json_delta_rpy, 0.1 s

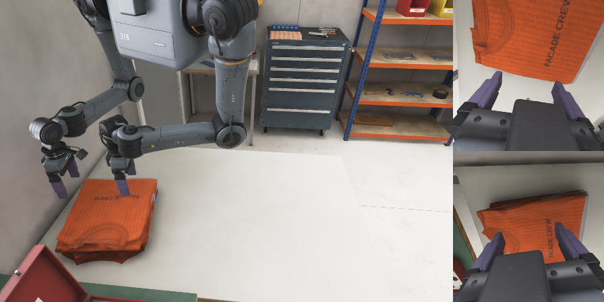R 325 -209 206, 0 0 -100, -79 -61 0, 93. L 205 -52 207, 0 0 -100, -79 -61 0, 94. Base. Camera 636 647 869, -67 -46 -58, -56 83 0

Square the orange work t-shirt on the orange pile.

{"right": {"position": {"x": 5.2, "y": 4.2, "z": -0.6}, "rotation": {"roll": 0.3, "pitch": -0.6, "yaw": 0.0}, "grip": 0.92}, "left": {"position": {"x": 4.6, "y": 4.9, "z": -0.5}, "rotation": {"roll": 0.3, "pitch": -0.6, "yaw": 0.0}, "grip": 0.92}}
